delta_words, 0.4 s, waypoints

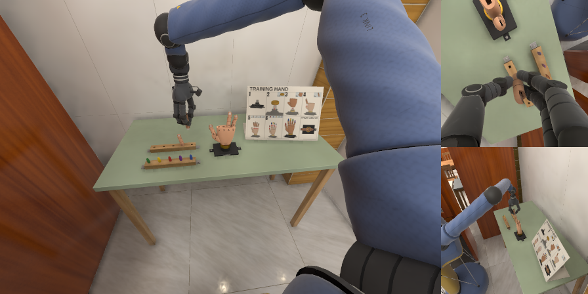R -157 378 656, 0 100 -2, -39 -2 -92, 4, tips 0 -12 175, 15 13 177, -15 16 178. Base. Head -18 39. Camera 562, 0 64 77, 100 0 0

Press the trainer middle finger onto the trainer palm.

R right 149 up 47 away 1 tipnear 1 close 4t500527485i500480490m500475488 B500500500 E501500
